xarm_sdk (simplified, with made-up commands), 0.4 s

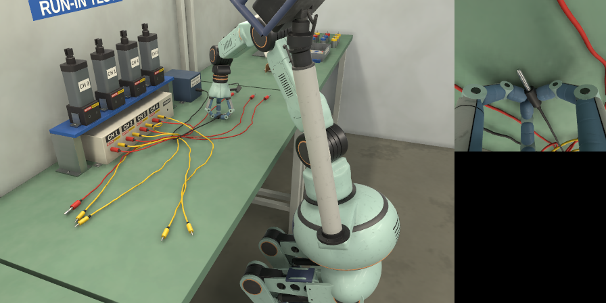R 437 -222 -1, 1 15 -99, -45 88 13, 10, tips 0 -14 129, 14 9 132, -10 0 129. Base. Camera -189 1077 631, 36 -80 -48, -92 -40 -3
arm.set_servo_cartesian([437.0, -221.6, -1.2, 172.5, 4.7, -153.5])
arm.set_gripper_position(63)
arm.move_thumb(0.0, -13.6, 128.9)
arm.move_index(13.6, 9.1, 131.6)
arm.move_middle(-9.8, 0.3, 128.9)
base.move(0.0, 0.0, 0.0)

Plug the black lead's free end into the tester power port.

arm.set_servo_cartesian([436.9, -221.8, -2.2, 172.5, 4.7, -153.6])
arm.set_gripper_position(53)
arm.move_thumb(0.0, -14.6, 128.9)
arm.move_index(14.6, 9.1, 131.7)
arm.move_middle(-10.9, 1.1, 128.9)
